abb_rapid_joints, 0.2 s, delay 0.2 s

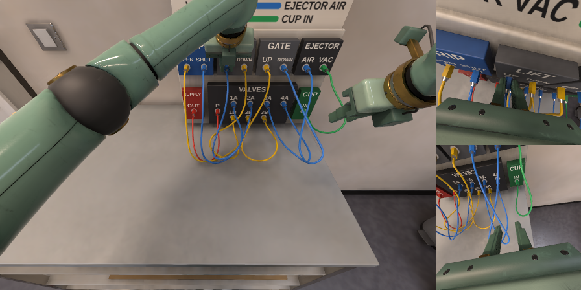R joints 110 68 -80 130 106 -99 88, 499 -270 1049, 57 5 -82, 10 -100 0, 28. L joints 103 -8 -63 45 77 -104 79, 712 -26 1067, 58 0 -81, -1 -100 0, 13. Torso joints 251. Base. Head 0 46. Camera 184 0 1287, 69 0 -72, 0 -100 0
T_ROB_R: MoveAbsJ [110.5,68.3,-80.2,130.4,105.7,-99.3,87.8], vmax, fine, tool0;
T_ROB_R: g_MoveTo 28.5;
T_ROB_L: MoveAbsJ [102.7,-8.5,-63.0,45.4,77.1,-103.7,79.0], vmax, fine, tool0;
T_ROB_L: g_MoveTo 13.5;
Set_torso [251.5];
Set_base [0.0,0.0,0.0];
Set_head [0.0,46.0];

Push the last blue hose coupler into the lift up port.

T_ROB_L: MoveAbsJ [102.8,-8.5,-63.0,45.3,77.1,-103.7,79.0], vmax, fine, tool0;
T_ROB_L: g_MoveTo 34.8;
Set_base [-0.1,-0.2,0.0];
Set_head [0.0,45.9];
